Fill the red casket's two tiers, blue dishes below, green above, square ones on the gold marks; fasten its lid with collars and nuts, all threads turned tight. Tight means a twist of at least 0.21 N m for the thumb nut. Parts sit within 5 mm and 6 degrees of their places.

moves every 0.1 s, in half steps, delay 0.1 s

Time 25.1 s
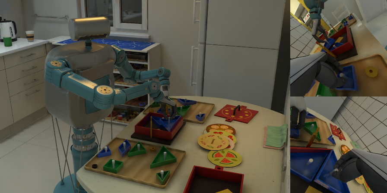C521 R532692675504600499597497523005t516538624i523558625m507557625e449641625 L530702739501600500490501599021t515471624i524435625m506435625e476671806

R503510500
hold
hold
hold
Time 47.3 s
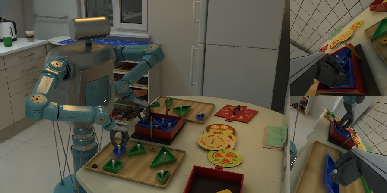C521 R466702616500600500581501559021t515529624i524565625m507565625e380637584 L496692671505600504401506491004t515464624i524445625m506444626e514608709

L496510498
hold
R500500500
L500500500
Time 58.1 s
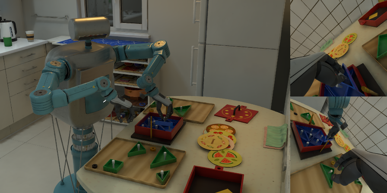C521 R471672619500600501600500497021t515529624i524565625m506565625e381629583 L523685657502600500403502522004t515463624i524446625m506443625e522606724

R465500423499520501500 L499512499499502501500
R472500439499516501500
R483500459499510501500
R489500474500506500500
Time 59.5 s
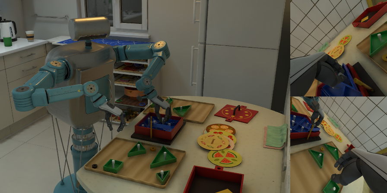C521 R463672602500600500598500482021t515529624i524565625m506565625e370627584 L523689657504600500405504530003t515464624i524447625m506443625e523609725

L502526496
L503520494
L502514496
L500506497
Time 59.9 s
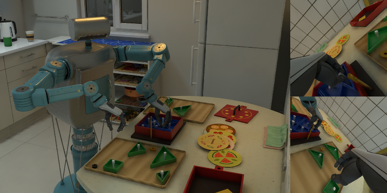C521 R463672602500600500598500482021t515529624i524565625m506565625e370627584 L523693657504600500405504531003t515464624i524447625m506443625e523612724

hold
hold
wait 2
L500504500499500501500i499504499
L500508500498500504500
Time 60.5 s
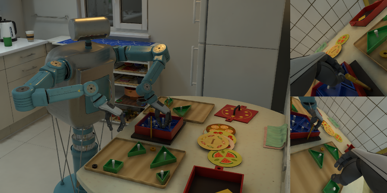C521 R463672602500600500598500482021t515529624i524565625m506565625e370627584 L523694656504600500405504531003t515464624i524447625m506443625e523613724

L500516500
L500520500
L500524500e497510491
L499524501
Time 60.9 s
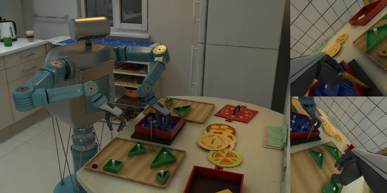C521 R463672602500600500598500482021t515529624i524565625m506565625e370627584 L523698656502600499405502531004t515464624i524447626m506443625e523615724

L500518500
L500512500
L500506500
hold
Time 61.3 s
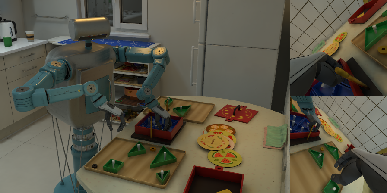C521 R463672602500600500598500482021t515529624i524565625m506565625e370627584 L523701657502600499405503531003t515464624i524447626m506443625e523616723

hold
R500484500t500494500i500505500m500505500e506488500 Lt500495499i499502500m500503499
R501462501t500488500i500511500m500511500 Lt501500500i500500501m500501500
R503428506500498500500t500484500i500516500m500516500 Lt500501500i500499500m500499500
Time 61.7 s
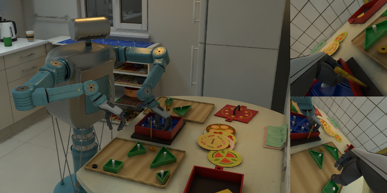C521 R463669602500600500598500482026t515527624i524567625m506567625e370626584 L523701656502600499405503531004t515464624i524446626m507443625e523616723

R508406517500490500500t500484500i500516500m500516500 Lt500502500i500498500m500498500
R521412551500470500500 Lt500502500i500497500m500497500
R533436587499450501500 L500498500t500503500i500496500m500497500
R541464610499438501500e585490493 L500484500t500506500i500487500m500493500
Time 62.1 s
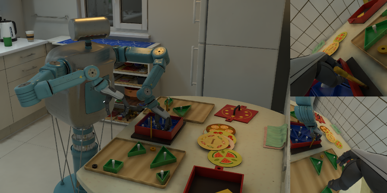C521 R467651612500600500600500502061t515509625i524585625m506585625e379621582 L523701657502600499405502531010t515467624i524443627m507440625e523617723

R544484616500434500500e595494501 L504466504500502500500t500504500i500491499
R543494614501436501500e597500506 L524452522501508499500t500503500i500494499m500496500
R540500608501440501500e599504514 L547448543503516500500
R535500594501448499500 L569462567503524500500
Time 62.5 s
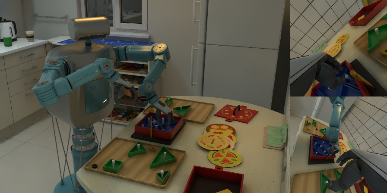C521 R476649636499600499588501547062t515509625i524585625m506585625e400620583 L528692661503600500407503537021t515471624i524435625m507435625e526610731

R527500574501458499500 L583480581504528499500
R519500549501472499500 L587490585504530499500e520504633
R512500530500484500500 L589494587504532499500e510522635
R505500514500492500500 L589498587504532499500e499520623
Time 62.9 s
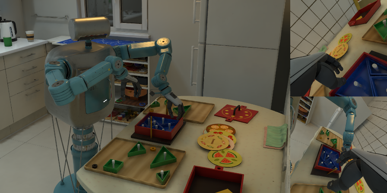C521 R480649647500600499576501565062t515509625i524585625m506585625e409621586 L543689676504600502416502554021t515471624i524435625m507435625e529608750

L589500587506532497500e489518610
L589498587506530497500e484520596
L589500587504530496500e481520582
L590500585504532496500e482512562
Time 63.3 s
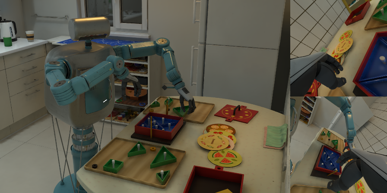C521 R480649648500600499574501567062t515509625i524585625m506585625e411621587 L564689697506600504432501573021t515471624i524435625m507435625e527613778

L590500585504532496500e482512551
L587500585504532496500e488518534
L584502585504530496500e492526521
L583500581503530494500e497536511
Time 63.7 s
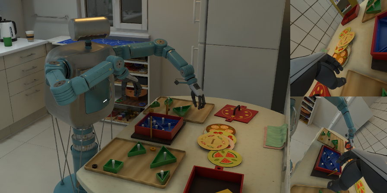C521 R480649648500600499574501567062t515509625i524585625m506585625e411621587 L583689715510599505450500586021t515471624i524435625m507435625e524617786

L577500578503530494500e503538497
L566502567503526497500e506530483
L554498551503520497500e508518473
L537500536503514497500
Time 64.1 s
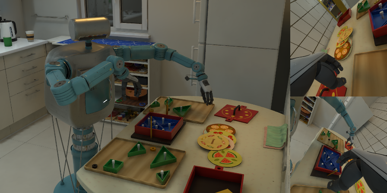C521 R480649648500600499574501567062t515509625i524585625m506585625e411621587 L597689729512599504466500594021t515471624i524435625m507435625e525624783

L524500522500508497500
L511502509
L504500504501502499500
hold
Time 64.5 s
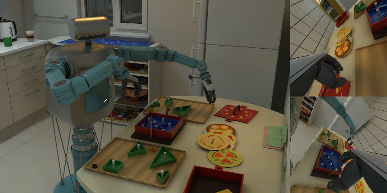C521 R480649648500600499574501567062t515509625i524585625m506585625e411621587 L601689732514599504470500595021t515471624i524435625m507435625e526625781

hold
hold
B501500498
B505498490
B511495477
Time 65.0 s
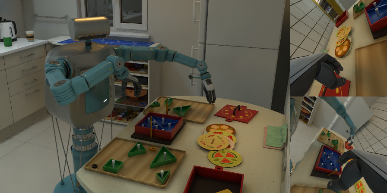C521 R480649648500600499575501567062t515509625i524585625m506585625e411621587 L601689732514599504470500595021t515471624i524435625m507435625e526625780

B517492464
B523490452
B527488443
B530486436
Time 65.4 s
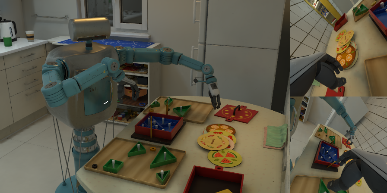C521 R475649630500600499582501557062t515509625i524585625m506585625e396621577 L605689699514599502482500598021t515471624i524435625m507435625e539625751

B533484430
B535483426
B535483425
B534484427
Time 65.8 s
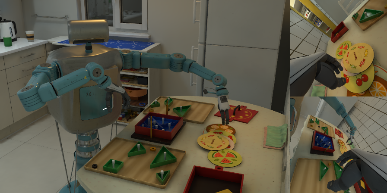C521 R462649602499600499593501537062t515509625i524585625m506585625e372621567 L603689640514599500504500600021t515471624i524435625m507435625e550625705

B532485431
B530486436
B526488444
B522490453
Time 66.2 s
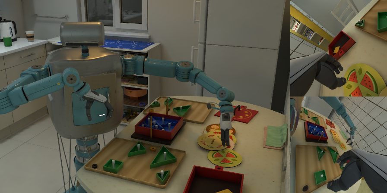C521 R443649578499600500598501517062t515509625i524585625m506585625e350621563 L590689586514599497525500597021t515471624i524435625m507435625e551625663

B516492464
B511495477
B505498490
L501500501
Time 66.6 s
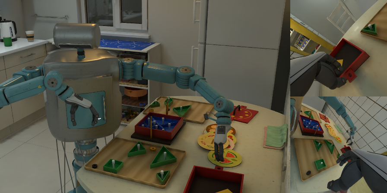C521 R433649569499600500600501508062t515509625i524585625m506585625e340621562 L579689563514599495534499594021t515471624i524435625m507435625e549625646

hold
hold
hold
hold
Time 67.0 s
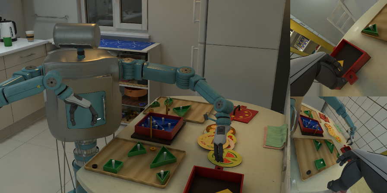C521 R433649569499600500600501508062t515509625i524585625m506585625e341621562 L579689563514599495534500594021t515471624i524435625m507435625e549625647

hold
L494502497t500502500i500499500m500499500
L490506496t500508500i500493500m500493500
L492510497t500513500i500488500m500487500
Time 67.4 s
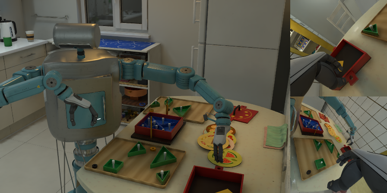C521 R433649569499600500600501508062t515509625i524585625m506585625e341621562 L579689563514599495534500594022t515472624i524434625m507434625e549625647

L497510500t500517500i500483500m500483500
L500506500t500514500i500486500m500486500
hold
hold
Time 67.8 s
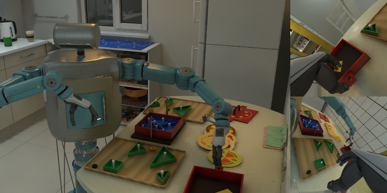C521 R433649569499600500600501508062t515509625i524585625m506585625e341621562 L578691562514599495534500594057t515489624i524417626m507417625e549626647

Lt500502500
hold
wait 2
L500512500
L500526500
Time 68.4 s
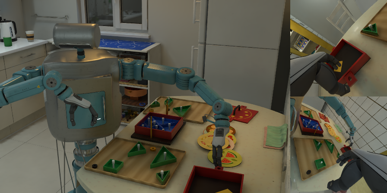C521 R433649569499600500600501508062t515509625i524585625m506585625e341621562 L578691562514599495534500594062t515492624i524415626m507415625e549626646

L500534500501502501500
L500534500
L501534501
L500530500
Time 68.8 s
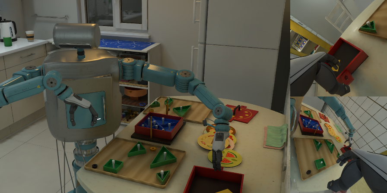C521 R433649569499600500600501508062t515509625i524585625m506585625e341621562 L578697562513599496535499594062t515492624i524415626m507415625e548629645

L500524500
L500516500
hold
L500502500
